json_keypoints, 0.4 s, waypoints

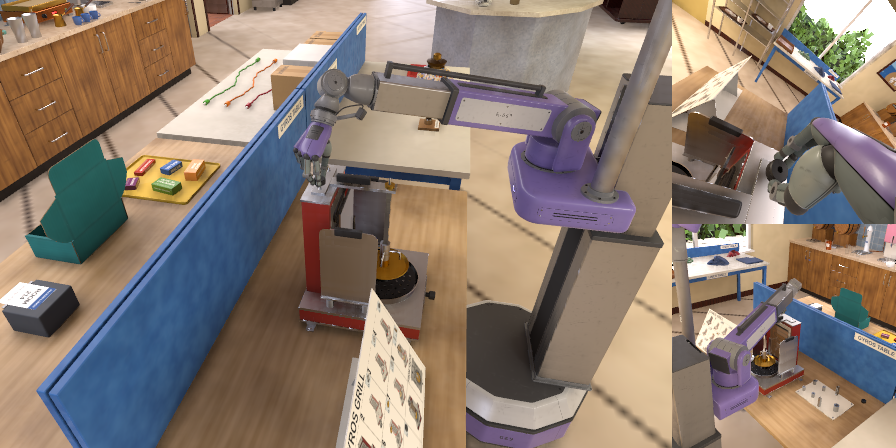R 662 328 430, -1 -2 -100, 27 96 -2, 23, tips 14 25 122, 24 63 123, 6 63 123, -8 29 64, -17 31 56. Base. Camera 401 1303 1021, 18 -79 -59, -98 -21 -1
{"arm": {"points": [663.4, 330.3, 549.5, 656.7, 308.0, 429.9, 668.2, 348.9, 429.2], "thumb": [14.3, 25.4, 121.9], "index": [23.8, 63.2, 123.0], "middle": [6.2, 62.6, 122.7], "ring": [-8.2, 29.0, 64.0], "little": [-17.1, 31.0, 56.2]}, "base": [0.0, 0.0, 0.000]}

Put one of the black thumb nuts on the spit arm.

{"arm": {"points": [663.5, 331.3, 540.4, 659.2, 315.8, 420.7, 666.5, 342.0, 420.1], "thumb": [17.1, 41.5, 116.9], "index": [22.3, 54.1, 121.1], "middle": [6.0, 57.0, 120.7], "ring": [-8.6, 29.3, 62.7], "little": [-16.6, 31.0, 57.4]}, "base": [0.1, 0.0, 0.000]}
